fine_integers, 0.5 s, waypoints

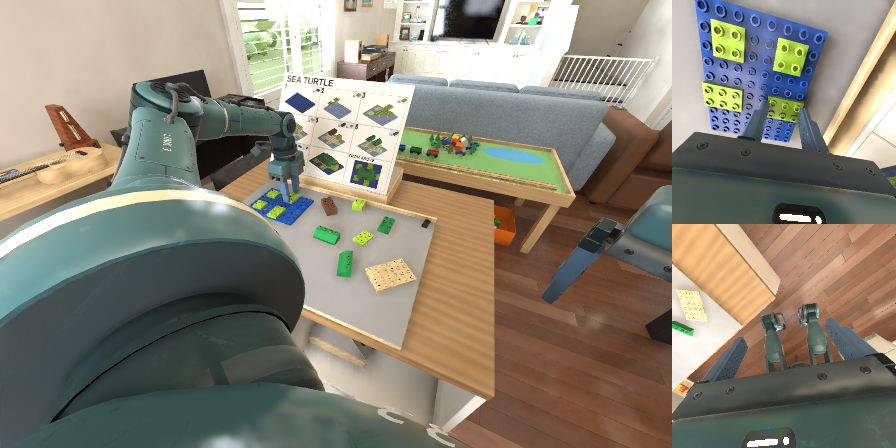R 352 -8 248, 0 0 -100, 0 -100 0, 110. L 374 664 37, 1 -1 -100, 90 43 1, 41. Base. Head 52 40. Camera 81 67 465, 47 60 -64, 79 -61 0
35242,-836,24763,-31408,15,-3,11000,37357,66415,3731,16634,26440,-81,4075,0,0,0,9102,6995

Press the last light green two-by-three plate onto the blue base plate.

35239,-825,24727,-31409,13,-3,11000,37326,66383,3902,16617,26438,-82,5574,-11,-4,4,9094,6995
